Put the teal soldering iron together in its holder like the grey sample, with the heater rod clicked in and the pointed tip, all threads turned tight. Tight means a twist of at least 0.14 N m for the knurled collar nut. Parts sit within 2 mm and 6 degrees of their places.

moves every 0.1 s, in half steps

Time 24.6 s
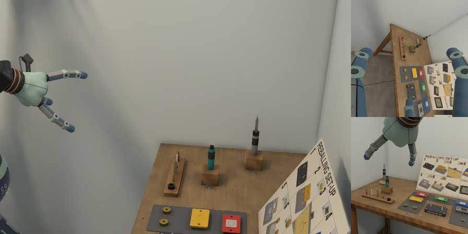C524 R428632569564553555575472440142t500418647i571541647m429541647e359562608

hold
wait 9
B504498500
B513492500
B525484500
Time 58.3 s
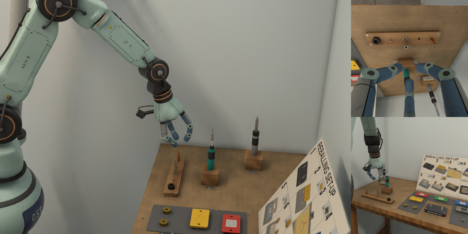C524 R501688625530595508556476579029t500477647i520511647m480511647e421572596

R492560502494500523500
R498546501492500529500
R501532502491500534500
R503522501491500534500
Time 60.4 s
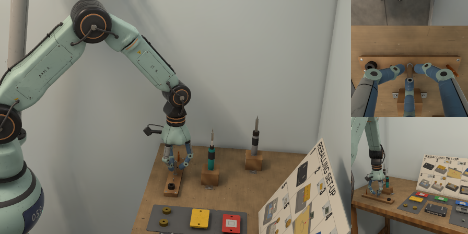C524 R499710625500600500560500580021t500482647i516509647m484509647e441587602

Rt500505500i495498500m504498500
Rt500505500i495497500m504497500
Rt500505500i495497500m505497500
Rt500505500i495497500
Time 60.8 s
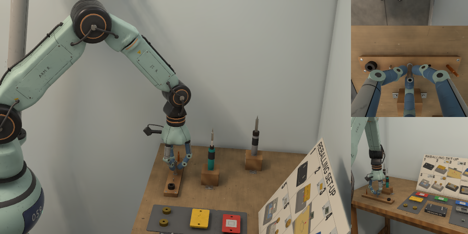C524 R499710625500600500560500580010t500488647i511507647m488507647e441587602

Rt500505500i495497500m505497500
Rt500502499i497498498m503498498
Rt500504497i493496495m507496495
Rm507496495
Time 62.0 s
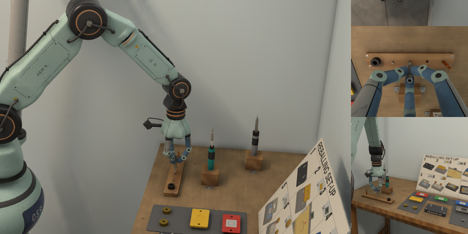C524 R500702625500600501560499580006t500490646i510505646m490506646e437584601

R509420500498500501500m505496497
R515412499
R523412497
R532414497
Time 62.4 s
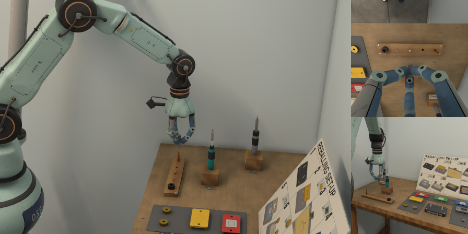C524 R503683625500600500560500580006t500490646i510505646m490506646e431579599

R543414496
R553422493
R562434493
R567448495i494498497
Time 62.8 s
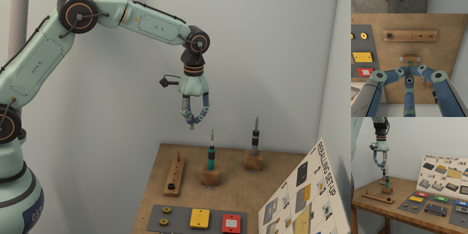C524 R513666624500600500560500580006t500490646i510505646m490506646e434580599

R567460495
R560478494
R545494495
R529506496
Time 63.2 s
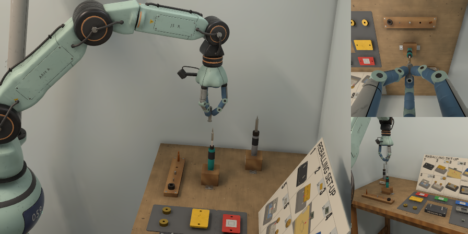C524 R525660623500600500560500580006t500490646i510505646m490506646e443589600

R515508499
hold
hold
hold
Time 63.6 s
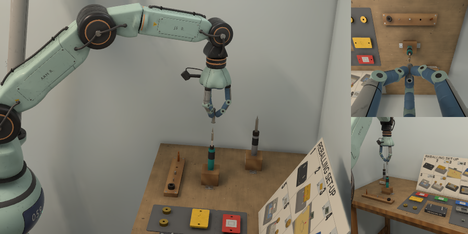C524 R528661622500600500560500580006t500490646i510505646m490506646e444591600

R499510498
R497520499
R497530499
R498534501
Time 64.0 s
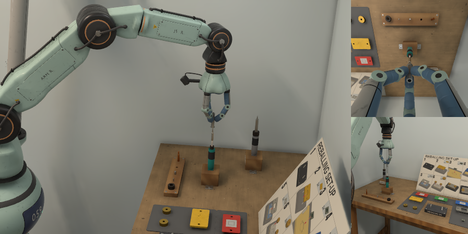C524 R528665622500600500560500580006t500490646i510505646m490506646e444591600

R500528500
R500514500
hold
R500500500
Ri494499498
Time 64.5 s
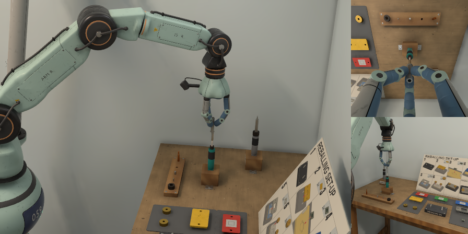C524 R527669622500600500560500580006t500490646i510505646m490506646e445591600

hold
hold
R500502500
hold
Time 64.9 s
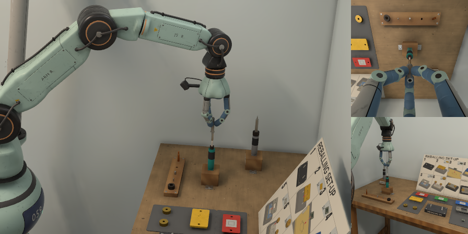C524 R528669622500600500560500580006t500490646i509506647m490506646e445591600

R502504499
hold
R502502499
hold
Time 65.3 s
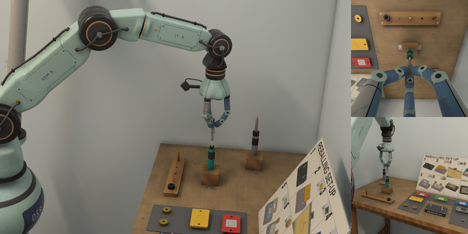C524 R528670622500600500560500580006t500490646i509506647m490506646e445592600

R500502500
R500504500i494497497
R500504500
hold
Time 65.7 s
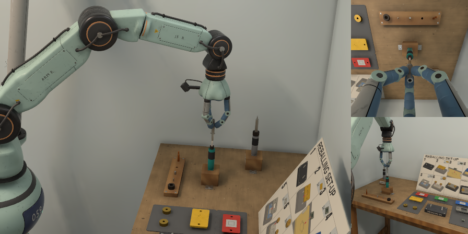C524 R528670622500600500560500580006t500490646i510506647m490506646e445592600

R500502500
hold
hold
hold
R500502500
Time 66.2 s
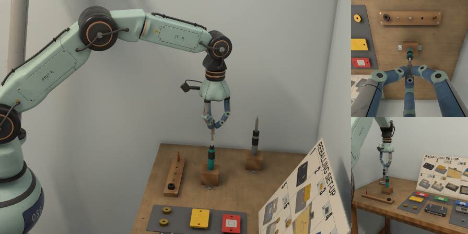C524 R528671622500600500560500580006t500490646i510506647m490506646e446592600

R498506501
R498512501
R498516501
R500522500
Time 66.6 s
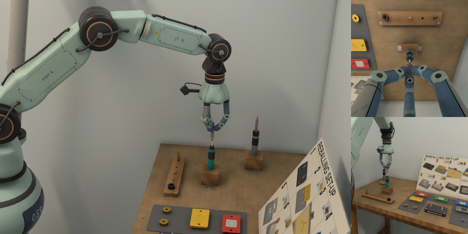C524 R528673622500600500560500580006t500490646i510506647m490506646e446592601

R500526500
R500526500
R499524498
R500522500
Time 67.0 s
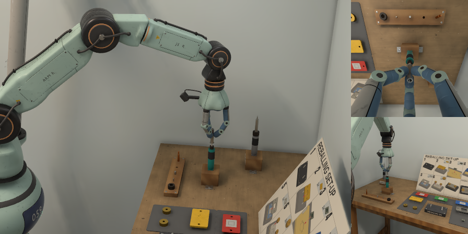C524 R528679622500600500560500580006t500490646i510506647m490506646e447593601

R500518500
R500510500
R500506500
hold
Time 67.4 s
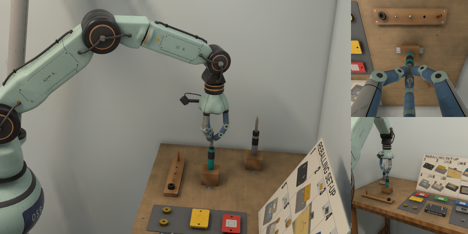C524 R528681622500600500560500580006t500490646i510506647m490506646e447594601

hold
hold
Rt500502499i497498498m503499499
Rt500501500i499500500m501500500
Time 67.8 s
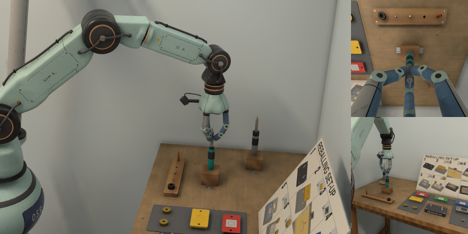C524 R528681622500600500560500580006t500489646i510506647m490506646e447594601

Rt500498500i502501500m498501500
Rt500496500i504502500m496502500
Rt500489500i510506500m491505500
Rt500487500i511507500m489506500
Ri508505500m492505500
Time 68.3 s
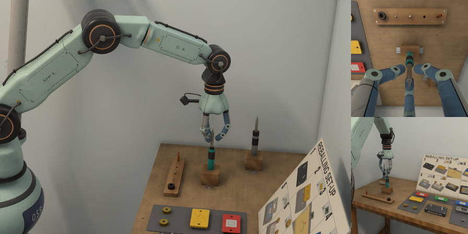C524 R528681622500600500560500580024t500480646i517510647m483510647e447594601

Rt500495500
hold
hold
R500492500
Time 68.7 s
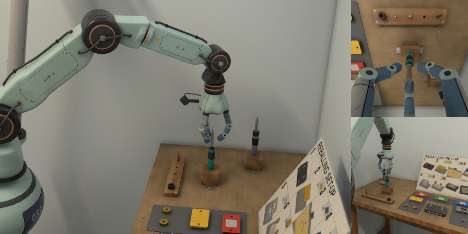C524 R528681622500600500560500580034t500475647i521513647m478513647e447594601

R500478500
R500460500
R500444500
R485442492501500497500
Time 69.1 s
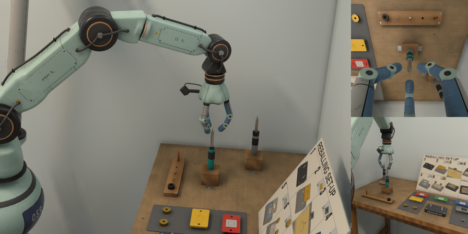C524 R527671622500600500560500580034t500475647i521513647m478513647e446592601

R459452476502500490500
R435476461503500480500
R423506456505500470500
R419530456506500468500
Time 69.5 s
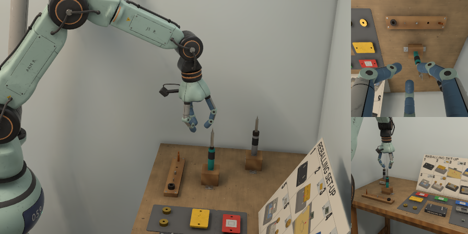C524 R514669614518598503559487580034t500475646i521513647m478513647e428576594

R423546459503500471500
R434558464502500481500
R446570469501500488500
R459576476499500498500
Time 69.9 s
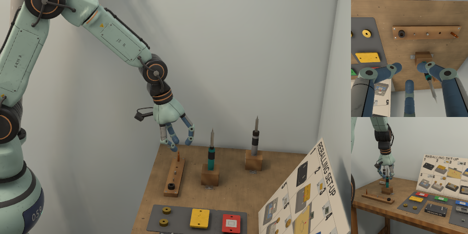C524 R501682606531595504556478580034t500475646i521513647m478513647e415568590

R468578483497500508500
R480570488498500517500
R490558494497500524500
R498546496496500531500
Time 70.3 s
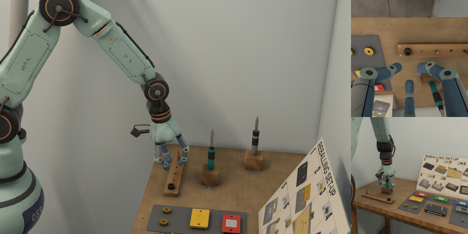C524 R496697604517598502559488580034t500475647i521513647m478513647e424573590

R502532499494500537500
R503518501496500531500
hold
hold
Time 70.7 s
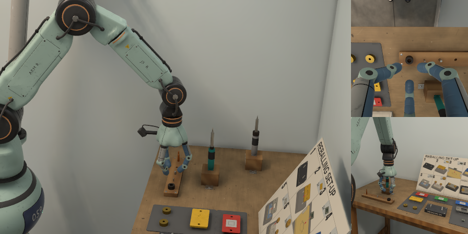C524 R497700604500600500560500580034t500475646i521513647m478513647e433579592

R499500498
hold
R502508499
R501520502
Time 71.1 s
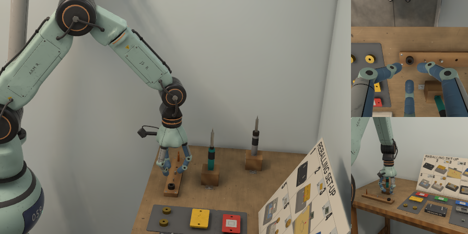C524 R497701604500600500560500580034t500475646i521513647m478513647e433579592

R501534502
R502546499
R500550500
R500544500500500500500
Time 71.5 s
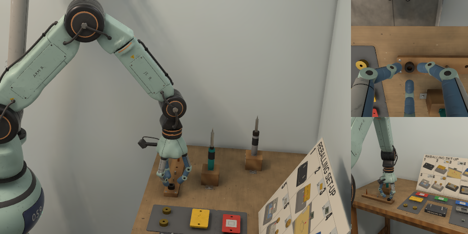C524 R497711604500600500560500580034t500475646i521513647m478513647e439584593

R500534500
R500520500
R500508500
hold
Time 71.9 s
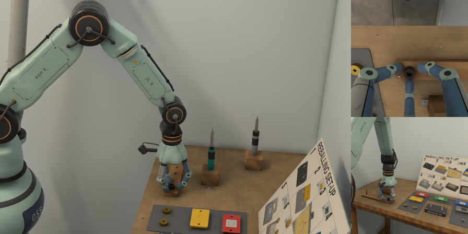C524 R497715604500600500560500580034t500475646i521513647m478513647e441586593

R500502500
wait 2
Rt500505500i496497500m504497500
hold
Rt500505500m504497500
